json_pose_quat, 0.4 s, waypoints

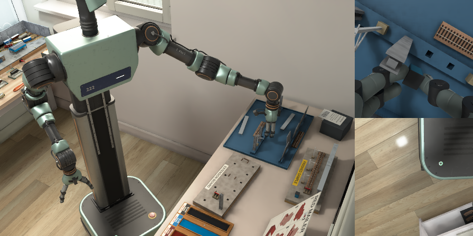R 100 -240 670, 0 0 -100, -1 100 0, 126, tips 0 -75 146, 12 74 147, -12 74 147. L 469 629 844, 2 -4 -100, -78 63 -4, 12, tips 0 12 145, 12 -13 145, -12 -21 146. Base. Camera 1419 -509 2139, -64 42 -64, 57 82 -4
{"right": {"position": [0.100, -0.240, 0.670], "rotation": [0.002, 0.004, -1.000, 0.002], "gripper": 0.126, "thumb": [0.000, -0.075, 0.146], "index": [0.012, 0.074, 0.147], "middle": [-0.012, 0.074, 0.147]}, "left": {"position": [0.469, 0.629, 0.844], "rotation": [0.002, -0.430, 0.902, -0.022], "gripper": 0.012, "thumb": [0.000, 0.012, 0.145], "index": [0.012, -0.013, 0.145], "middle": [-0.012, -0.021, 0.146]}, "base": [0.000, 0.000, 0.000]}

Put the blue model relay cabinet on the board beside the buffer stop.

{"right": {"position": [0.099, -0.241, 0.670], "rotation": [0.000, 0.000, -1.000, 0.001]}, "left": {"position": [0.471, 0.615, 0.924], "rotation": [0.000, -0.430, 0.902, -0.024], "gripper": 0.000, "thumb": [0.000, 0.008, 0.144], "index": [0.012, -0.007, 0.142]}, "base": [0.000, 0.001, 0.000]}
